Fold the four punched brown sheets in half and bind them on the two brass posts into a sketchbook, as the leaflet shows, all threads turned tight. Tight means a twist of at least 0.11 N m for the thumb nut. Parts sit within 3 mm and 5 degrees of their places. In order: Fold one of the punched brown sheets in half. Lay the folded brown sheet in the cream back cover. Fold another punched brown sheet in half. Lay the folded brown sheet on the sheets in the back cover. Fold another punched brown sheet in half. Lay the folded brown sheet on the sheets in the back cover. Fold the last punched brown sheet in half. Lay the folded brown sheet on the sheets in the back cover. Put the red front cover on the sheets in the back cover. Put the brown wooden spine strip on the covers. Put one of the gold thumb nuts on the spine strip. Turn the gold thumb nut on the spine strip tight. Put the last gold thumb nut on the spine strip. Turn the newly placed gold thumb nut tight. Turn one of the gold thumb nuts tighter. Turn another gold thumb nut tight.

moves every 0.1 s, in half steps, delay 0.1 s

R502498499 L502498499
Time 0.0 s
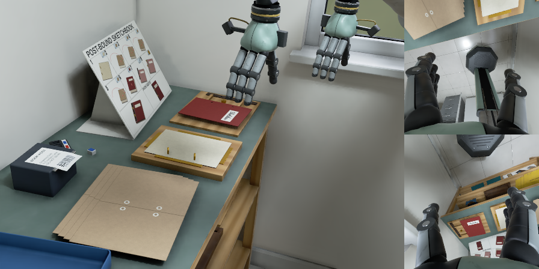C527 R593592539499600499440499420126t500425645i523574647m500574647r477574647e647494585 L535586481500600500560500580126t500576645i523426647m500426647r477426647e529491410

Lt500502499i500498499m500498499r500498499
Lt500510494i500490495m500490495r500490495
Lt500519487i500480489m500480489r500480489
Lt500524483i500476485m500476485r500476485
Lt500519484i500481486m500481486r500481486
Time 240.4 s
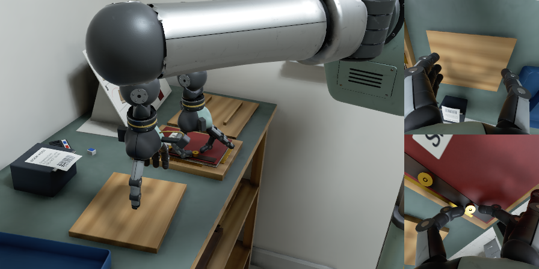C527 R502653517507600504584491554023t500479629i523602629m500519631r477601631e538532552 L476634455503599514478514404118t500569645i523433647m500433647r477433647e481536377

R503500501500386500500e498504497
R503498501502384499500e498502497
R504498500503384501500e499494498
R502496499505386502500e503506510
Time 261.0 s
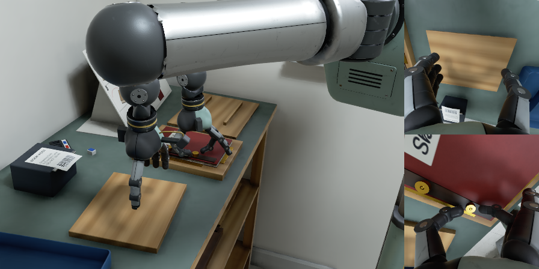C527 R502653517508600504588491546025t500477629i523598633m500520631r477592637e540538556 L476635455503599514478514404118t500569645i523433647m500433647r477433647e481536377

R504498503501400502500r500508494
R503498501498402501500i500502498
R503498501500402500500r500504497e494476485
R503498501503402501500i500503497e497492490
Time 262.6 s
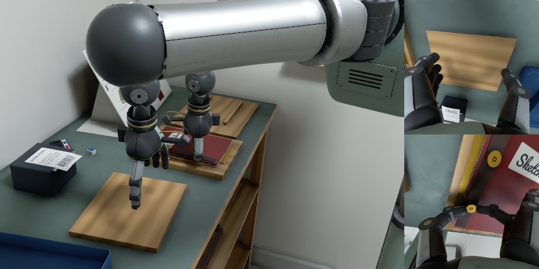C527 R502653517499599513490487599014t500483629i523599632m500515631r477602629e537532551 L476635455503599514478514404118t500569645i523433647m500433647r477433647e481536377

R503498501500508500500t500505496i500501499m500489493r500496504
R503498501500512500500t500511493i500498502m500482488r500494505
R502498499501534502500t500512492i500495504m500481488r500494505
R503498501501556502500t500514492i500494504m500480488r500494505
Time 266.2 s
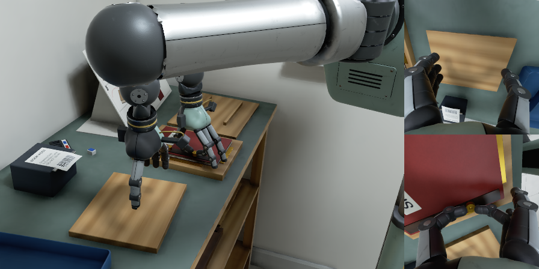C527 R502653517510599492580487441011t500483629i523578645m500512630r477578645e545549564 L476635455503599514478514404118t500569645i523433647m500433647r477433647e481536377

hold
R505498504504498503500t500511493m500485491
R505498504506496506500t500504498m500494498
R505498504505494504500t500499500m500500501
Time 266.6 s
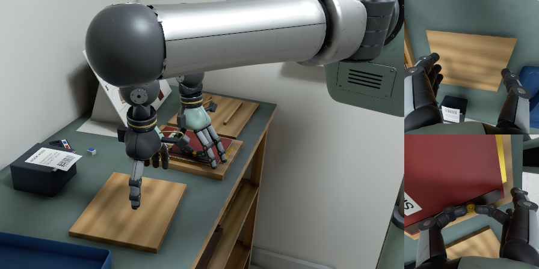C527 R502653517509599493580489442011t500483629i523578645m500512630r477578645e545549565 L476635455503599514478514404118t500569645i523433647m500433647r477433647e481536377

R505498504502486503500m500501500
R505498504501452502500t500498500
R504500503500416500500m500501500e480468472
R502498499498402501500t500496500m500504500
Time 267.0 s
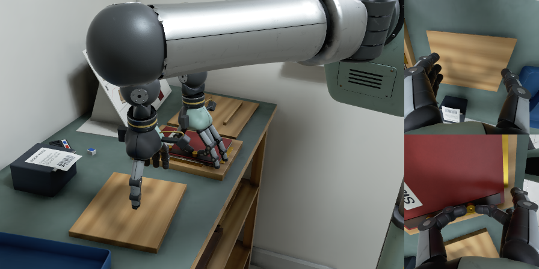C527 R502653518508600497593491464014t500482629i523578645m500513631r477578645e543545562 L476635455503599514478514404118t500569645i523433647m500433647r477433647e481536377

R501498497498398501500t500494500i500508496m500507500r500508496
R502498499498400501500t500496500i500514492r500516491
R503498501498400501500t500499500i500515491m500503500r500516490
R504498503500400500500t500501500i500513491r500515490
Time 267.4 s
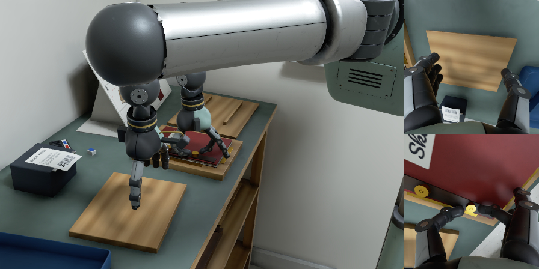C527 R502653518508600503592491539024t500477629i523588640m500519631r477589639e540538556 L476635455503599514478514404118t500569645i523433647m500433647r477433647e481536377

R503498501500400500500i500511491
R502498499498400501500i500508493r500507495e489462472
R504500500498400501500i500506496r500503497e494472485
R504498500502398499500r500502498e497492495
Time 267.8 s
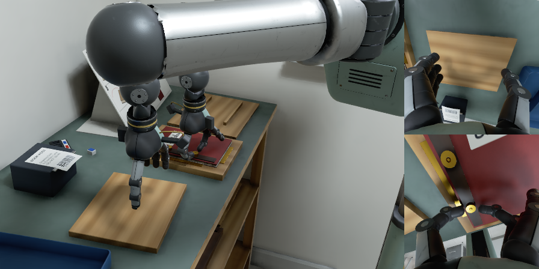C527 R502653518503600508539491592024t500478629i523600631m500520631r477601630e538531552 L476635455503599514478514404118t500569645i523433647m500433647r477433647e482536377

R503496501504408500500e499502498
R503498501503442501500
R503498501
R501498502500498500500r500504496
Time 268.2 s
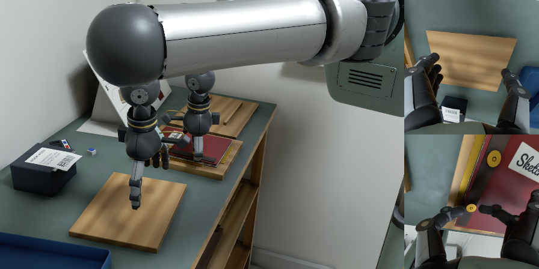C527 R502653518498599511486489598023t500478629i523602629m500520631r477600632e538531552 L476635455503599514478514404118t500569645i523433647m500433647r477433647e481536377

hold
Rr500503497
Rt500502500m500498500
R503500501503502501500t500505500m500495500
R503502501504504503500m500495500r500503497
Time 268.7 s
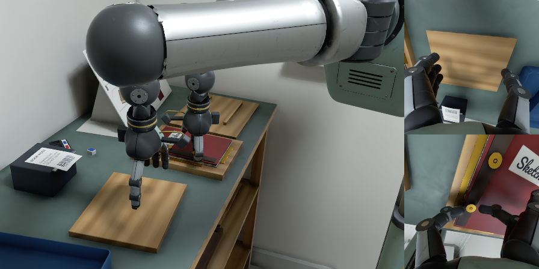C527 R501653518499599511486489598022t500479629i523602629m500519631r477600632e538531551 L476635455503599514478514404118t500569645i523433647m500433647r477433647e482536377

R504500500503506501500t500504500m500495500
R504500500500506500500t500499500m500495500
R503500501500506500500m500498500
R503500501500506500500t500504497i500498502m500492495r500502498
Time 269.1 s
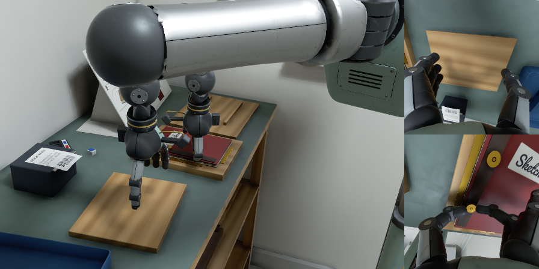C527 R502653518499599513490487599014t500482629i523602629m500514631r477599632e537531551 L476635455503599514478514404118t500569645i523433647m500433647r477433647e481536377

R502498499500506500500t500510494i500494505m500486490r500499500
R502498499500512500500t500513492m500480487r500496503
R502498499500534500500i500494505m500482488r500495504
R504498500500558500500t500514492i500494505m500480488r500496503
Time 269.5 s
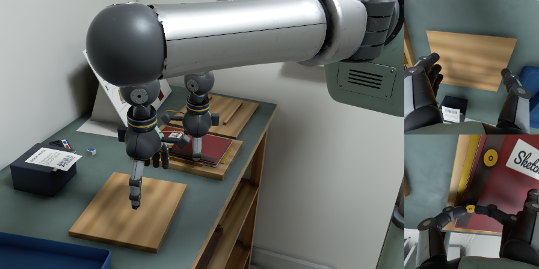C527 R502653518500599513499487599012t500482629i523597634m500512629r477593637e537533551 L476635455503599514478514404118t500569645i523433647m500433647r477433647e482536377

R503498501501568502500i500493505
R503498501501564502500i500493505r500498501
R501500502500542500500
Ri500495503r500498501
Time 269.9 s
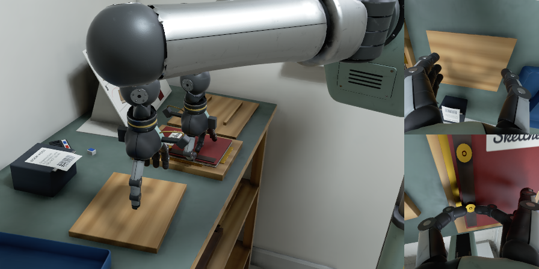C527 R502653517505599511544488589011t500483629i523590639m500512630r477589640e538537552 L476635455503599514478514404118t500569645i523433647m500433647r477433647e482536377

Ri500497502r500496502
Rm500481488r500495503
R501500502502504499500i500498501r500495503
R501500502502528499500i500499500r500495502
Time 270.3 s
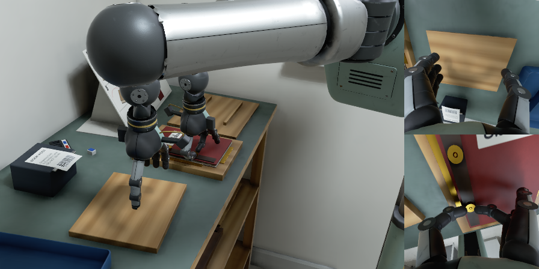C527 R502653517506599511547487588011t500483629i523587641m500512630r477585642e538538552 L476635455503599514478514404118t500569645i523433647m500433647r477433647e481536377

R501500502501554502500
R501500502501566502500i500498501r500498501
R501500502500564500500i500496502r500496502
R499500503500540500500
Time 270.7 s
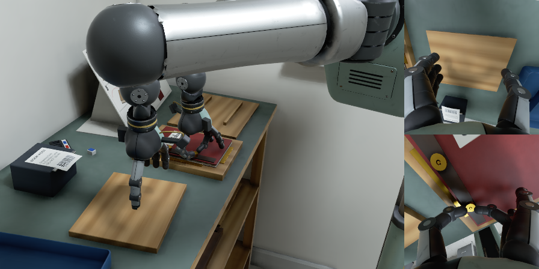C527 R502653517510599508577487563011t500483629i523584642m500512630r477581644e539542554 L476635455503599514478514404118t500569645i523433647m500433647r477433647e481536377

hold
Rt500514491i500497501m500481489r500499500
hold
R500500504501506502500
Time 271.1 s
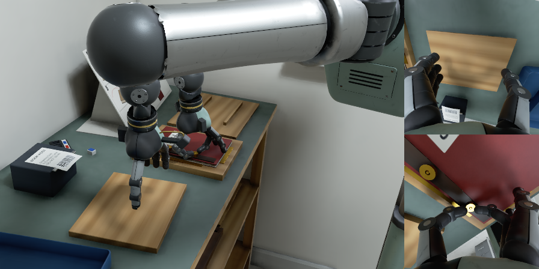C527 R502653517511599506583487554011t500483629i523580644m500512630r477577645e539543555 L476635455503599514478514404118t500569645i523433647m500433647r477433647e481536377

R500498504501530502500i500498501
R500498504502556499500
R500498504502566499500
R503498505500564500500e503504510
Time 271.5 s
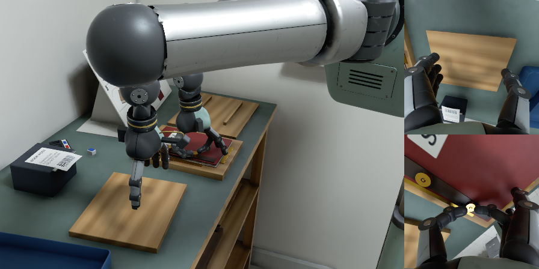C527 R502653517513599503595486528011t500483629i523578645m500512630r477577645e541546557 L476635455503599514478514404118t500569645i523433647m500433647r477433647e481536377

R503498505501542502500
hold
hold
hold
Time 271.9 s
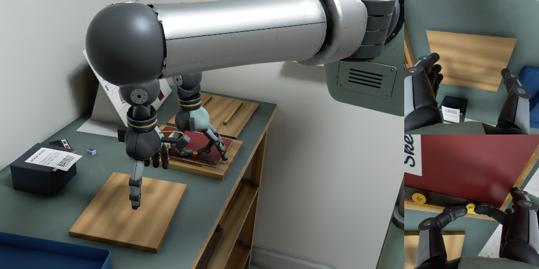C527 R502653517513599500599487504011t500483629i523578645m500512630r477577645e541545558 L476635455503599514478514404118t500569645i523433647m500433647r477433647e481536377

R503498505500530500500
R503498505500554500500
R503498505502540499500
hold
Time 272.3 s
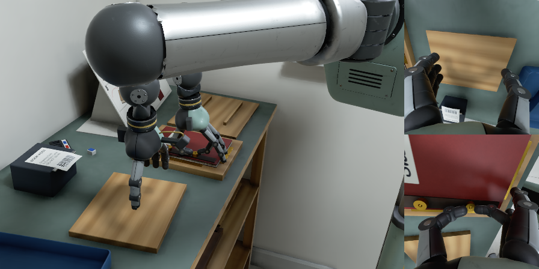C527 R502653517513599497598487484011t500483629i523578645m500512630r477577645e543547560 L476635455503599514478514404118t500569645i523433647m500433647r477433647e481536377

hold
R503500505
R503500505501504502500
R504500507501530502500
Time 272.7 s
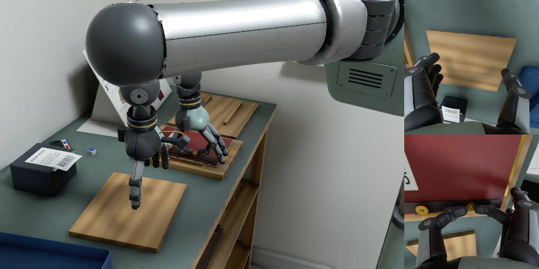C527 R502653517513599497597486478011t500484629i523578645m500512630r477577645e543548560 L476635455503599514478514404118t500569645i523433647m500433647r477433647e481536377

R504500507500550500500
R505500504500538500500
hold
hold
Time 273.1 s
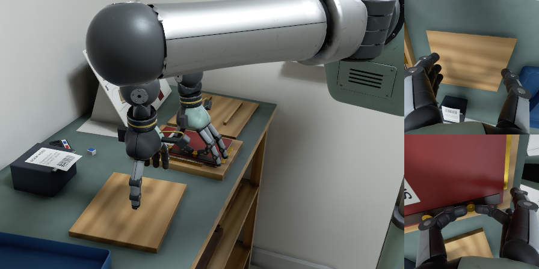C527 R502653517511599494588487455011t500483629i523578645m500513631r477577645e545550563 L476635455503599514478514404118t500569645i523433647m500433647r477433647e481536377

hold
R504500503500498500500t500507495m500489494
R504498503500496500500t500501500m500499500
R504498503500496500500t500499500m500501500
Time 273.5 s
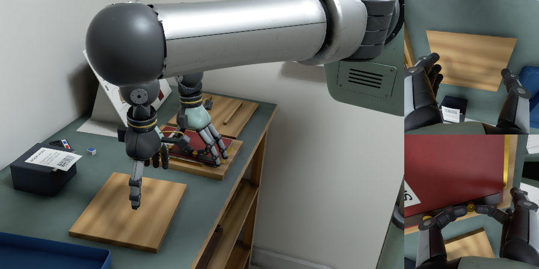C527 R502653517512599494588487455012t500483629i523578645m500513631r477577645e545550563 L476635455503599514478514404118t500569645i523433647m500433647r477433647e481536377

R504498503500494500500t500499500
R504494503498494501500t500498500m500502500e497486499
R504486500498494501500t500498500m500502500e495474498
R503470501t500495500i500503499m500506500r500503499e496468500
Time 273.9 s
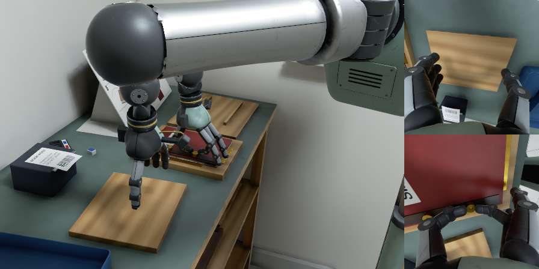C527 R502652518512599494590487459014t500482629i523578645m500514631r477577645e544547563 L476635455503599514478514404118t500569645i523433647m500433647r477433647e481536377

R502458499t500493500i500513493m500508500r500513493e497466502
R503454501t500491500i500514492m500510499r500514492e500468504
R503458501t500490500i500514492m500511499r500514492e496464500
R503474501t500489502i500513491m500511501r500512492
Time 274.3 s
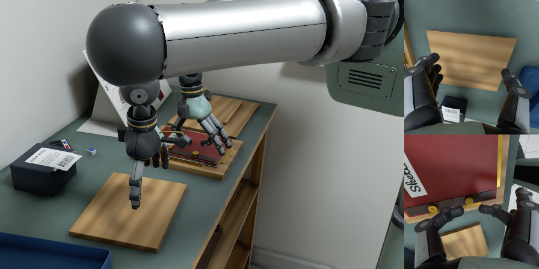C527 R502644517512599494591487460027t500476629i523587640m500521631r477587640e544541565 L476635455503599514478514404118t500569645i523433647m500433647r477433647e482536377

Rt500488507i500510492m500512506r500510492
Rt500490508i500507494m500510508
R503498501t500494505
Ri500504496
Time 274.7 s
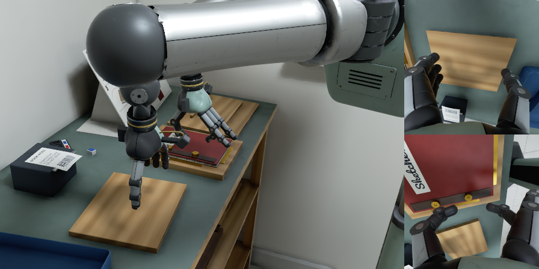C527 R502641517512599494591486460057t500462635i523599632m500537637r477598633e544538565 L476635455503599514478514404118t500569645i523433647m500433647r477433647e482537377

hold
Rt500496502m500505503
Rt500486508i500504496m500516508
Rt500471508i500503498m500527508
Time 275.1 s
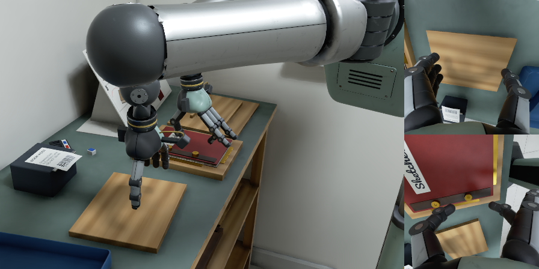C527 R502641517512599494591486460071t500456640i523600632m500545643r477598633e544538565 L476635455503599514478514404118t500569645i523433647m500433647r477433647e482537377

Rt500469505m500524505
Ri500503497m500519501
Ri500501499m500510499
Rt500496499i500501499
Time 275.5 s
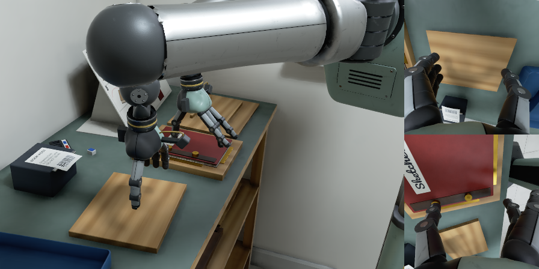C527 R502641517512599494591486460126t500426645i523602629m500573647r477598633e544538565 L476635455503599514478514404118t500569645i523433647m500433647r477433647e482537377

hold
R503500501501498502500t500501500m500498500r500505496
R498500501501486502500t500505500m500495500
R495500503500472500500t500508500m500492500
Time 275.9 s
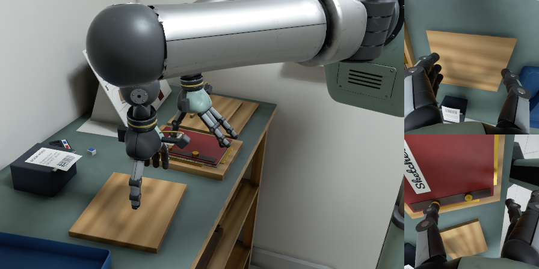C527 R502641518512599494592487464126t500427645i523603629m500571647r477600632e544537564 L476635455503599514478514404118t500569645i523433647m500433647r477433647e482537377

R493500504498468501500t500510500m500490500
R491500505498468501500t500510500m500490500
R493500504498466501500t500508500m500490500
R492500502499466503500t500507500m500490500
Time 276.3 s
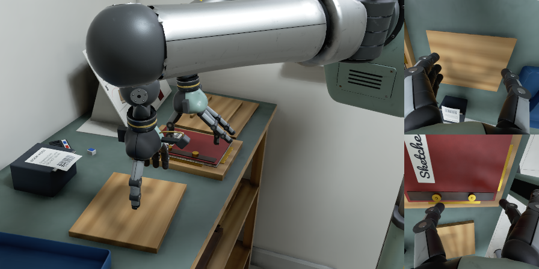C527 R500642518513599496598487485105t500437646i523603629m500560647r477601630e542536561 L476635455503599514478514404118t500569645i523433647m500433647r477433647e482537377

R493500504501468502500t500506499m500489500
R493502504500468500500t500506499m500489500
R493500504498468501500t500507499m500489500
R493500504499466503500t500508500m500489500
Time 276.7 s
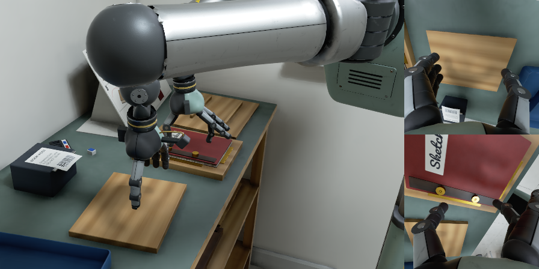C527 R497642519513599499599488510085t500445645i523603629m500547647r477601630e540534558 L476635455503599514478514404118t500569645i523433647m500433647r477433647e482537377

R493500504499466503500t500508500m500488500
R493502504500468500500t500509500m500488500
R493502504500468500500t500509500m500488500
R492500502499468503500t500509500m500488500
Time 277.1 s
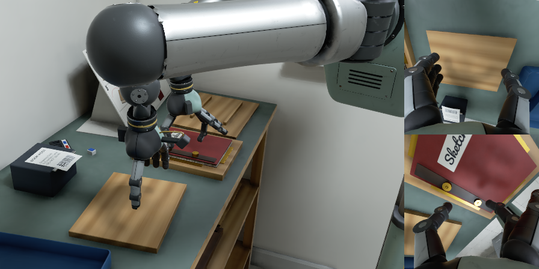C527 R495643520512599502593488535062t500453645i523603629m500533647r477601630e539532555 L476635455503599514478514404118t500569645i523433647m500433647r477433647e482537377

R493500504499468503500t500509500m500494500
R493500504498466501500t500509500m500494500
R493502504500466500500t500511500
R493500504498466501500t500512500
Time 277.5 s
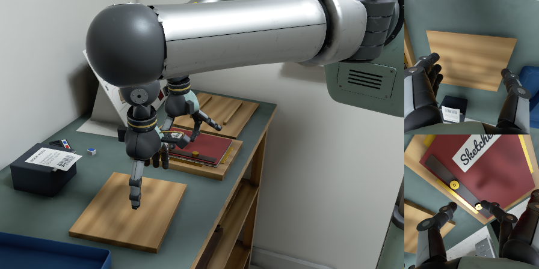C527 R493643521510599505579489560041t500465645i523603629m500523647r477601630e538530551 L476635455503599514478514404118t500569645i523433647m500433647r477433647e481537377

R493500504499466503500
R493500504499468503500t500505498i500498502m500490497r500500499
R495500503498468501500t500502500i500500501m500500499r500501499e497506490
R494500506500468500500t500504500m500502500
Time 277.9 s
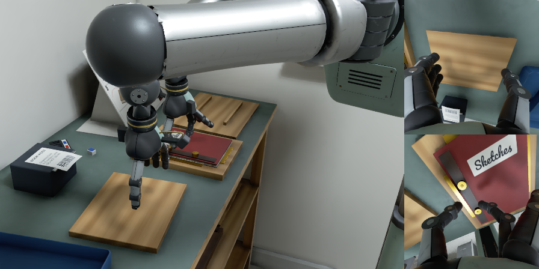C527 R490644521508600506562490578027t500473644i523602630m500518645r477600632e537529549 L476635455503599514478514404118t500569645i523433647m500433647r477433647e481537377

R493502504500466500500t500505499m500497499r500502498
R493502504499466503500t500501500m500502501r500503497e498504497
R493500504499468503500t500501500i500501499m500500501e500512504
R493500504498468501500m500504501r500504496e499512498
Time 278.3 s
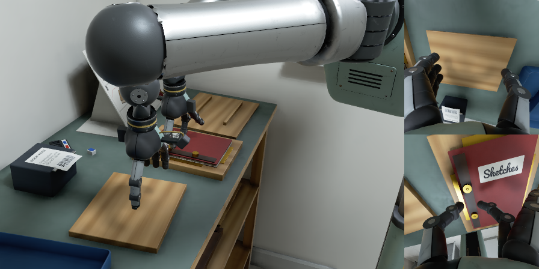C527 R488644522505600508540491591026t500476644i523601630m500520646r477600632e537530549 L476635455503599514478514404118t500569645i523433647m500433647r477433647e481536377

R493500504498466501500e499510494
R493500504499466503500i500502498e500508500
R493502504501468502500e498510497
R493502504500468500500
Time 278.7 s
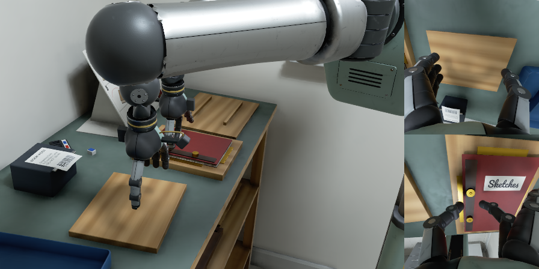C527 R486645523502600509516491598028t500476645i523601631m500522647r477600632e537531549 L476635455503599514478514404118t500569645i523433647m500433647r477433647e481536377

R495502503498466501500e499502498
R494498506499466503500e502506503
R494500506498468501500e501510502
R493500504498470501500
